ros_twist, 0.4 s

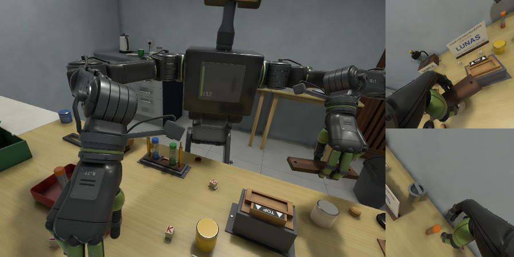R 655 -187 160, -1 0 -100, 100 0 -1, 35, tips 15 21 125, 23 71 126, 6 72 125, -10 40 66, -21 39 60. L 411 258 174, -2 -1 -100, -100 7 2, 38, tips 15 -19 124, 25 -72 125, 6 -72 125, -10 -43 56, -22 -42 51. Base. Camera 811 -63 466, -88 -4 -48, -8 99 7

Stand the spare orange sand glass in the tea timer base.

right_twist: {linear: {x: 0.003, y: -0.004, z: -0.065}, angular: {x: 0.00, y: 0.00, z: 0.00}}
right_gripper: {position: 0.035}
right_thumb: {thumb_x: 0.000, thumb_y: 0.000, thumb_z: 0.000}
right_index: {index_x: 0.000, index_y: 0.000, index_z: 0.000}
right_middle: {middle_x: 0.000, middle_y: 0.000, middle_z: 0.000}
right_ring: {ring_x: 0.000, ring_y: 0.000, ring_z: 0.000}
right_little: {little_x: 0.000, little_y: 0.000, little_z: 0.000}
left_twist: {linear: {x: 0.000, y: 0.000, z: 0.000}, angular: {x: 0.00, y: 0.00, z: 0.00}}
left_gripper: {position: 0.023}
left_thumb: {thumb_x: 0.000, thumb_y: 0.000, thumb_z: 0.000}
left_index: {index_x: 0.000, index_y: 0.000, index_z: 0.000}
left_middle: {middle_x: 0.000, middle_y: 0.000, middle_z: 0.000}
left_ring: {ring_x: 0.000, ring_y: 0.000, ring_z: 0.000}
left_little: {little_x: 0.000, little_y: 0.000, little_z: 0.000}
cmd_vel: {linear: {x: 0.000, y: 0.000}, angular: {z: 0.000}}
